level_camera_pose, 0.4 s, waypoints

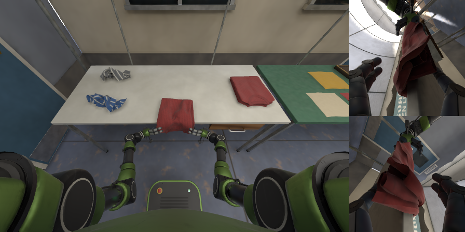R 113 778 429, -94 -24 24, 0 -71 -71, 105, tips 0 -61 145, 12 60 147, -12 60 147. L -97 762 428, 94 -24 25, 0 71 71, 105, tips 0 61 146, 12 -60 146, -12 -60 147. Base. Head 0 55. Camera 1518, 0 82 57, 100 0 0
R528695357406476524500429429105t500500500i500500500m500500500 L476691357594476525500571571105t500500500i500500500m500500500 B500500500 E500500

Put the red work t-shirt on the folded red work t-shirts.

R526694357406476524500429429105 L478691357594476525500571571105 E500499
